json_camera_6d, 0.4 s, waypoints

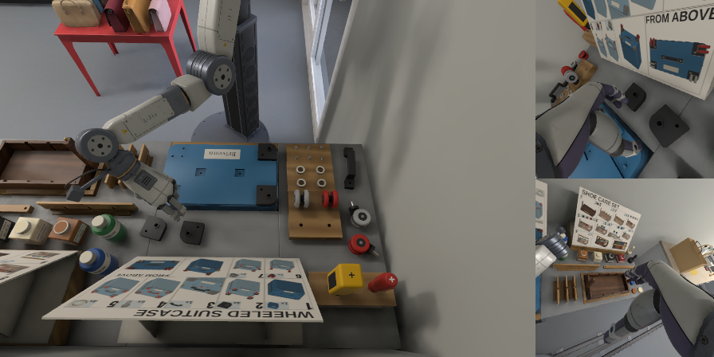R -434 -376 498, -1 49 87, -63 67 -39, 96, tips 15 -12 123, 21 106 124, 4 106 125, -13 107 122, -28 104 102. L -267 77 704, -1 48 88, -90 -39 20, 70, tips 15 -4 124, 24 -89 125, 6 -90 125, -10 -40 66, -21 -39 59. Base. Camera 723, 1 -49 -87
{"right": {"position": [-0.434, -0.376, 0.498], "rotation": [0.776, 0.555, -0.298, -0.630, 0.674, -0.385], "gripper": 0.096, "thumb": [0.015, -0.012, 0.123], "index": [0.021, 0.106, 0.124], "middle": [0.004, 0.106, 0.125], "ring": [-0.013, 0.107, 0.122], "little": [-0.028, 0.104, 0.102]}, "left": {"position": [-0.267, 0.077, 0.704], "rotation": [-0.436, 0.787, -0.437, -0.900, -0.385, 0.203], "gripper": 0.070, "thumb": [0.015, -0.004, 0.124], "index": [0.024, -0.089, 0.125], "middle": [0.006, -0.090, 0.125], "ring": [-0.010, -0.040, 0.066], "little": [-0.021, -0.039, 0.059]}, "base": [0.000, 0.000, 0.000]}

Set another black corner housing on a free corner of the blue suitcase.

{"right": {"position": [-0.434, -0.376, 0.498], "rotation": [0.777, 0.555, -0.298, -0.630, 0.675, -0.384], "gripper": 0.096, "thumb": [0.015, -0.012, 0.123], "index": [0.021, 0.106, 0.124], "middle": [0.004, 0.106, 0.125], "ring": [-0.013, 0.107, 0.122], "little": [-0.028, 0.104, 0.102]}, "left": {"position": [-0.308, 0.110, 0.698], "rotation": [-0.270, 0.840, -0.470, -0.963, -0.243, 0.118], "gripper": 0.071, "thumb": [0.015, -0.004, 0.124], "index": [0.024, -0.089, 0.125], "middle": [0.006, -0.089, 0.125], "ring": [-0.010, -0.041, 0.066], "little": [-0.021, -0.039, 0.059]}, "base": [0.000, 0.000, 0.000]}
